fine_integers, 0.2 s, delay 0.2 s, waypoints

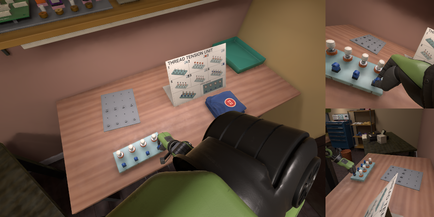R 313 -202 60, 13 18 -97, 94 -32 6, 0, tips 16 37 124, 16 56 126, 7 45 63, -11 43 57. Base. Head -40 57. Camera 103 -45 836, 41 -35 -84, -64 -77 0
31308,-20203,5980,-24744,-17817,-3285,0,1591,3696,12431,1605,5579,12554,677,4515,6331,-1071,4279,5659,0,0,0,-6983,10009

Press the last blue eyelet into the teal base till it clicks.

31291,-20201,5633,-24817,-17675,-3272,0,1724,4583,12169,1725,4775,12262,670,4515,6321,-1072,4237,5581,1,0,2,-6983,10025
